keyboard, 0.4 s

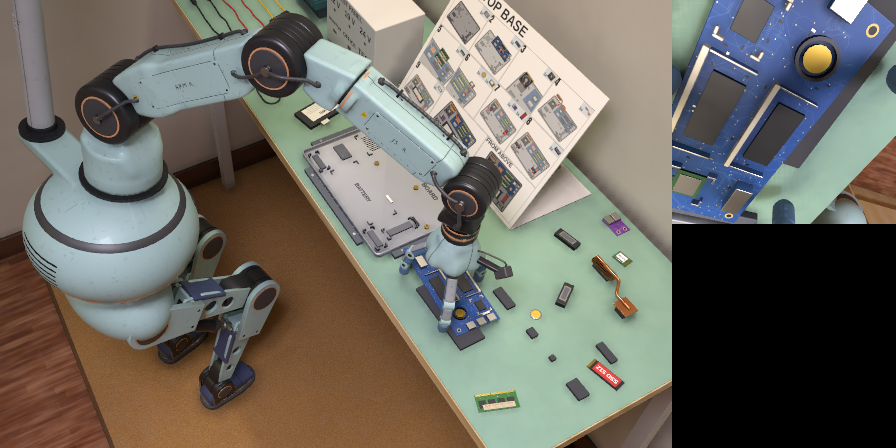R 183 1176 806, -8 100 -5, -89 -9 -44, 134, tips 0 -75 147, 65 38 147, -65 37 147. Base. Camera 1199, 0 78 63, 100 0 0

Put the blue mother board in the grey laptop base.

> a7 f1 w3 l1
